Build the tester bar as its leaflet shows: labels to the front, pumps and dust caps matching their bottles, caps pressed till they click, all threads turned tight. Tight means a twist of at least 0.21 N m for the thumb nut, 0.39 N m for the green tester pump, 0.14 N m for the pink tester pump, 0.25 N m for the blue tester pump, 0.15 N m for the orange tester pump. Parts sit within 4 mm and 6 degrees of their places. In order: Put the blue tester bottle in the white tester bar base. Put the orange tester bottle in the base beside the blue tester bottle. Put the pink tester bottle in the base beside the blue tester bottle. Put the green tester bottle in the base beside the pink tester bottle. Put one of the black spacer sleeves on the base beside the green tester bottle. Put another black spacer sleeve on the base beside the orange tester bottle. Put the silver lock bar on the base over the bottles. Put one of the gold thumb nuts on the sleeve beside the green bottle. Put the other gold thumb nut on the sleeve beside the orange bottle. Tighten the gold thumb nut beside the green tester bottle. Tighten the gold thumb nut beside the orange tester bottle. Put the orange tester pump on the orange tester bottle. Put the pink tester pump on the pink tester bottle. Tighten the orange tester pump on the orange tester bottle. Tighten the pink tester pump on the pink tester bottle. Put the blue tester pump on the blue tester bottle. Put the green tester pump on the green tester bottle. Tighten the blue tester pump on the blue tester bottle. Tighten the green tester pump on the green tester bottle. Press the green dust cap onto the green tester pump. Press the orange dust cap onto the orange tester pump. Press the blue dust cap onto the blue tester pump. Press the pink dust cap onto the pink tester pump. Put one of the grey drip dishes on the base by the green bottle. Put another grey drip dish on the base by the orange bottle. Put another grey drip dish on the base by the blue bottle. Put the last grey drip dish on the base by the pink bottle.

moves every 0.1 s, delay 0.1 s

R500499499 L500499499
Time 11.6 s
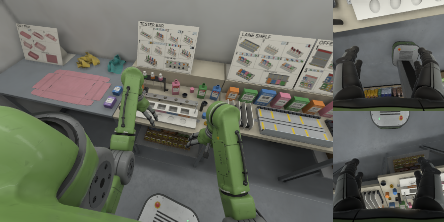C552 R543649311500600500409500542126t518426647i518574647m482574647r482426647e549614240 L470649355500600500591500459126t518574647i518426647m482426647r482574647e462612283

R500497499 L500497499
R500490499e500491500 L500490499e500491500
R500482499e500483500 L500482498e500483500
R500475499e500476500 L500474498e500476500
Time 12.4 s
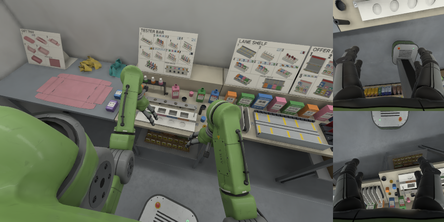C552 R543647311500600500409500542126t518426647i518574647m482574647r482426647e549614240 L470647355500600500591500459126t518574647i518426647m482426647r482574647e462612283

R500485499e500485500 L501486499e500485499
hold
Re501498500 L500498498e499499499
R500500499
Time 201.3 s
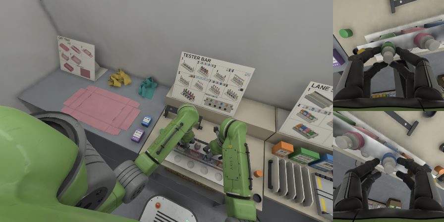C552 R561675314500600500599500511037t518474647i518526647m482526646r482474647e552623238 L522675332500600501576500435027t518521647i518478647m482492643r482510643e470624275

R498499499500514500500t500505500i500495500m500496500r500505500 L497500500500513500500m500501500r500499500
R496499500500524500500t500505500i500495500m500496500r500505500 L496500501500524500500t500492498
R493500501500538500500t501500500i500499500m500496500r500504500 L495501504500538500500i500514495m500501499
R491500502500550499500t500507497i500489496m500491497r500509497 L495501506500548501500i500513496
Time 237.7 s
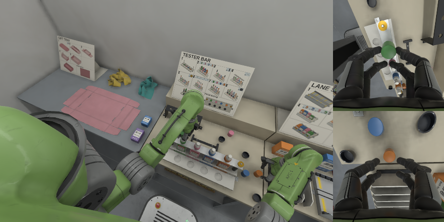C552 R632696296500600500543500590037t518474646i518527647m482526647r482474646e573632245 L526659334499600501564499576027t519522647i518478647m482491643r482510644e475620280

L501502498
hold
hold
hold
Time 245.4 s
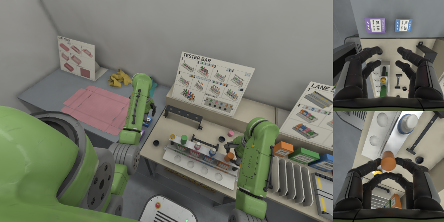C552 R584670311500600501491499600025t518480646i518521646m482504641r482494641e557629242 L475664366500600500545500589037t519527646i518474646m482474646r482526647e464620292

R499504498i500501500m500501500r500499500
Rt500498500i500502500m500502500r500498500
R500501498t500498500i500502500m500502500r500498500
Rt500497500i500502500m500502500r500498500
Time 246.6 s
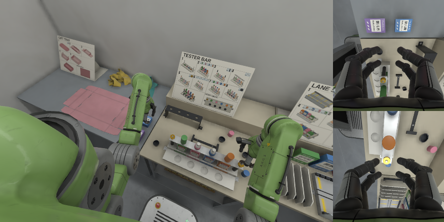C552 R593661305500600500536500593038t518473646i518527646m482526646r482474646e559623241 L475664365500600500545500589037t519527646i518474646m482474646r482526647e464619292

R531529482500540500500
R531535482500540499500
R527542484500537499500
R523551486500531500500
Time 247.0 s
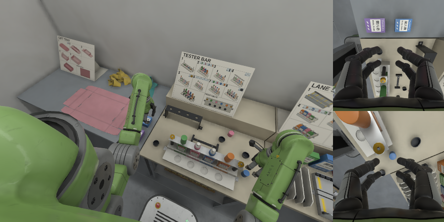C552 R606674298500600500582500557038t518473646i518527646m482526646r482474646e562634240 L475664365500600500545500589037t519527646i518474646m482474646r482526647e464620291

R516551490500521500500
R507544495500511499500
R501530498
R498515499
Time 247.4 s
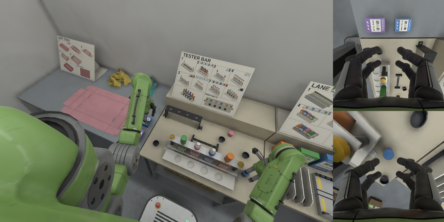C552 R612694294499600499594501534038t518473646i518527646m482526646r482474646e562643238 L475664365500600500545500589037t519527646i518474646m482474646r482526647e464620291

R498505500
hold
hold
hold
R500507500
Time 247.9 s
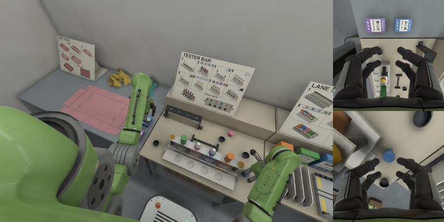C552 R612696294500600500594500534038t518473646i518527646m482526646r482474646e562644237 L475664365500600500545500589037t519527646i518474646m482474646r482526647e464620292

R500516500
R500520500
R499519500
R499513499
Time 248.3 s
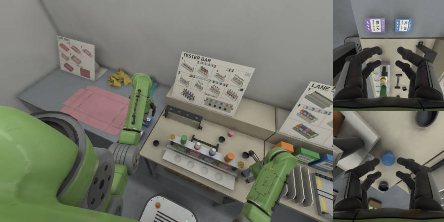C552 R612701295500600499594500534038t518473646i518527646m482526646r482474646e561644237 L475664365500600500545500589037t519527646i518474646m482474646r482526647e464620291

R500506499
hold
hold
hold
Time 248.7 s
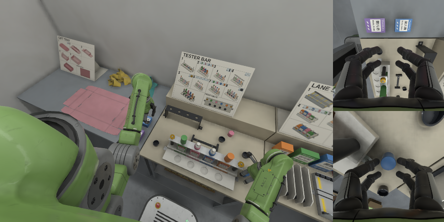C552 R612705295500600500594500534038t518473646i518527646m482526646r482474646e561645237 L475664365500600500545500589037t519527646i518474646m482474646r482526647e464620291

Rt500505500i500495500m500495500r500505500
R500500499t500510500i500490500m500489500r500511500
Rt500511500i500489500m500489500r500511500
Rt501500500i500499500m500499500r500501500
Rt500502498i500494498m500498498r500502498
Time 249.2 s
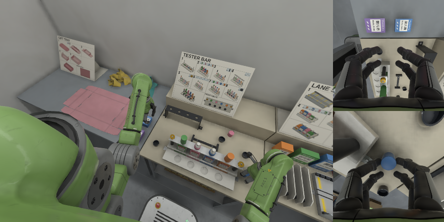C552 R612705295500600500594500534029t518479647i518523647m482518647r482482647e561645237 L475664365500600500545500589037t519527646i518474646m482474646r482526647e464619291

Rt500505497i500490496m500496497r500504497
R500493499i500491497
R500481499t500508498i500490497m500494498r500506498
R500464499
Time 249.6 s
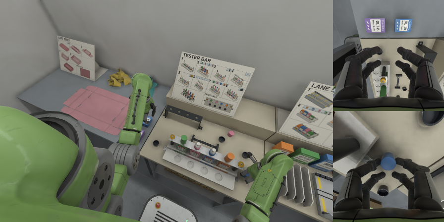C552 R612705295500600500594500534028t518478646i518522646m482514644r482486644e561645236 L475664365500600500545500589037t519527646i518474646m482474646r482526647e464619291

R499450499t500508498m500498500
R497441502500499500500r500501500
R494439506500497500500
R487442515500494501500
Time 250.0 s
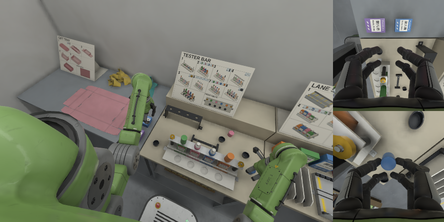C552 R611686295500600500594499535028t518478646i518522646m482511643r482489643e562642238 L475664365500600500545500589037t519527646i518474646m482474646r482526647e464619292

R478449525499491501500
R468457532499488500500
R460466535499486500500
R452474531500484501500
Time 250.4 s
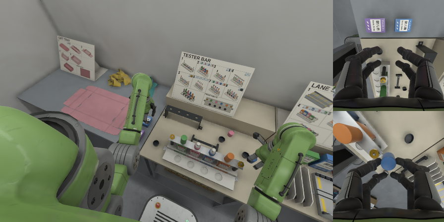C552 R603665304501600500589499546028t518478646i518522646m482511644r482489643e563630244 L475664365500600500545500589037t519527646i518474646m482474646r482526647e464619292

R446481523500483501500
R441488513501483501500
R440496504501483501500
R447504498500486501500
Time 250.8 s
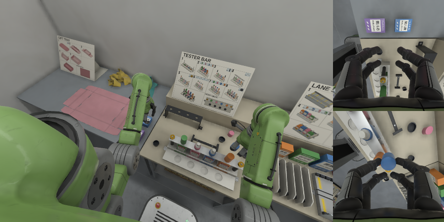C552 R582656315501600500576499565028t518478646i518522646m482511644r482489643e558622247 L475664365500600500545500589037t519527646i518474646m482474646r482526647e464619291

R460512496500490501500
R477514497500494501500
R491509499
Re498486493
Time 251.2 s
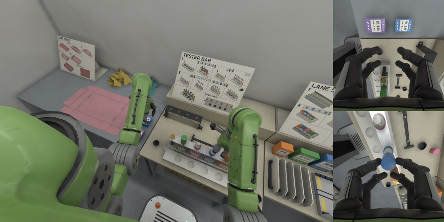C552 R565660315501600500564499577028t518478646i518522646m482511644r482489643e553625244 L475664366500600500545500589037t519527646i518474646m482474646r482526647e464620292

R500501499
R500500498
hold
hold
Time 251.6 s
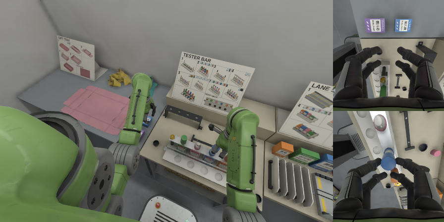C552 R564661315500600500564500577028t518478646i518522646m482511644r482489643e553626243 L475664365500600500545500589037t519527646i518474646m482474646r482526647e464619291

hold
hold
R501500499
hold
hold
